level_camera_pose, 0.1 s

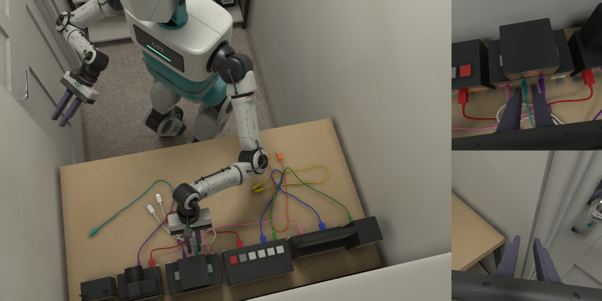R -523 1306 628, -57 50 -65, -76 0 65, 28. L -31 1351 192, 9 90 -44, -98 0 -20, 20. Base. Camera 2255, 5 93 37, 100 -5 0
R369826407443550435424500565028 L492838298509590456402500480020 B500500500

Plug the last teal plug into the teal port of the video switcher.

L484834300505590457401500489020
